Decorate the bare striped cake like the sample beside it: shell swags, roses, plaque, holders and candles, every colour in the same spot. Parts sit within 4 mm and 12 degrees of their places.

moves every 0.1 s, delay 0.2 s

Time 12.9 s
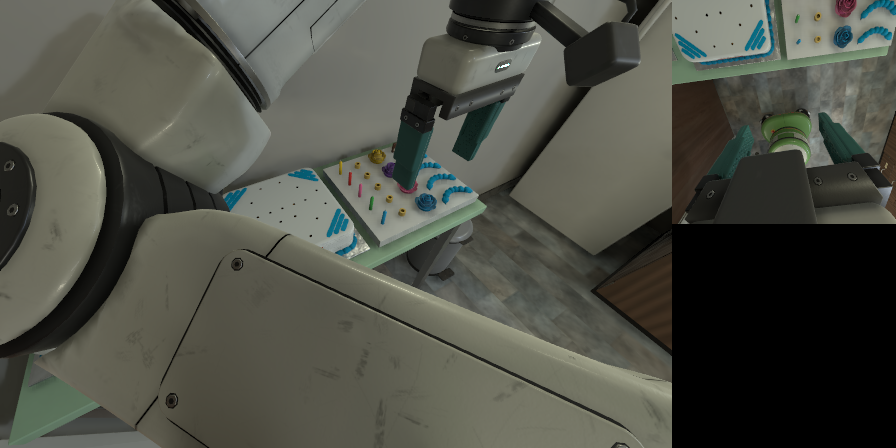C551 R532546310500600500585500552094e472525268 E468551

hold
R500498500
R500492500e500492500
R500484500e500484500
R501478500e499477499
R500474500e500475500
R500470499e501473501
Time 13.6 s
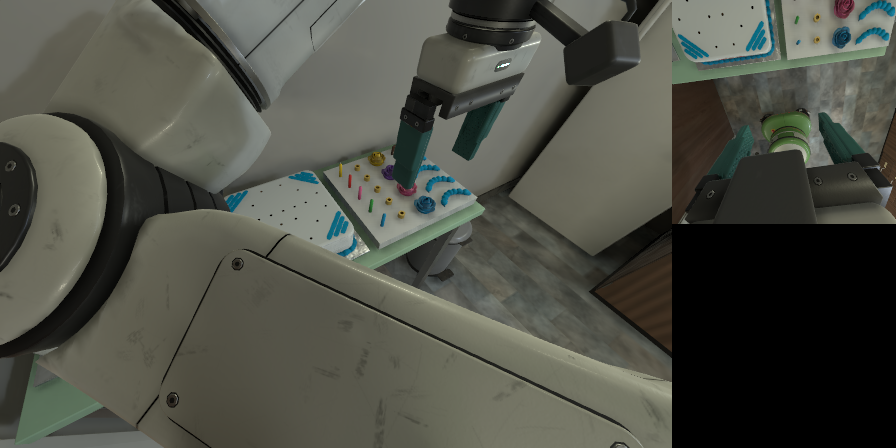C551 R531546312500600500586500551094e470523270 E468551

R500476500e500478501
R500479500e500480501
R500478500e500478500
R501477500e500476500
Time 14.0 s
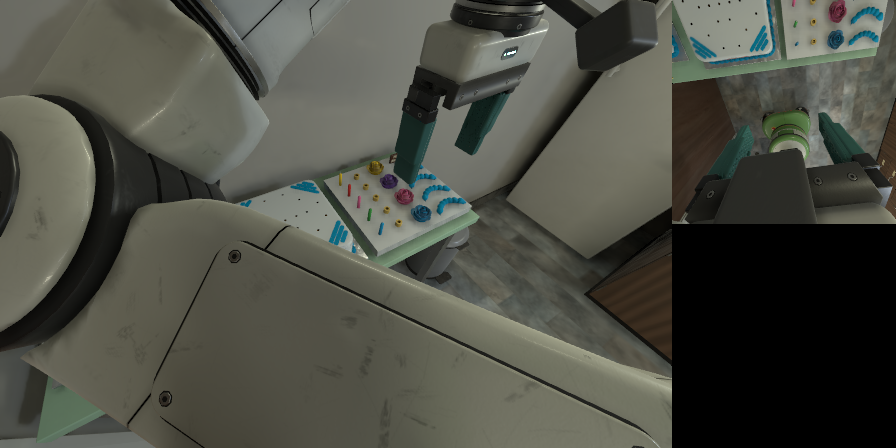C551 R526544307500600500585500553094e466521265 E468551

R501477500e500476500
R500476500e500477500
R500478500e500479500
R500484500e499483499
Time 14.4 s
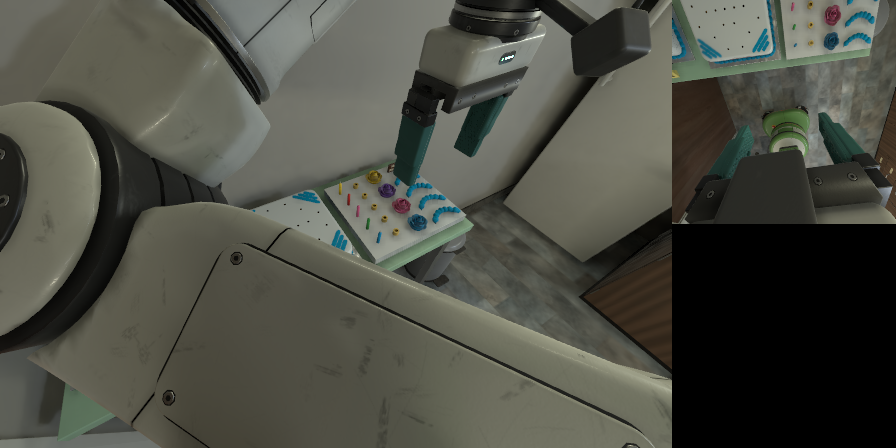C551 R526544308500600500586500550094e464521268 E468551

R500492500
hold
Re500500500
hold
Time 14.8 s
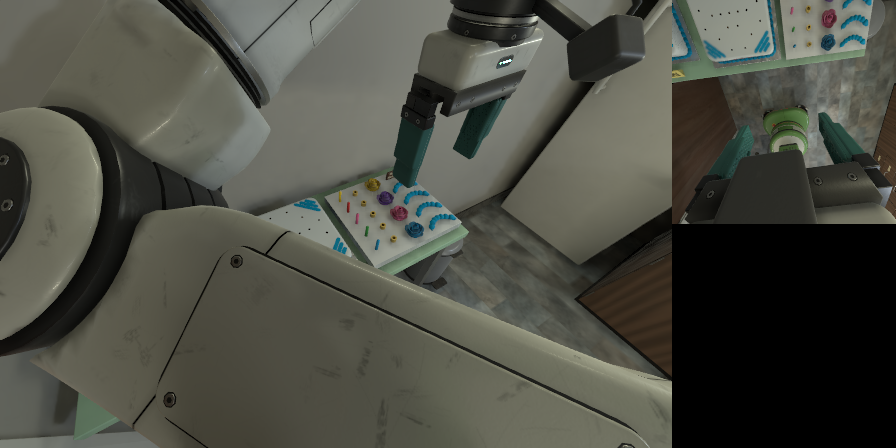C551 R531547310500600500585500553094e471525267 E468551

hold
hold
B501499500
B505493498
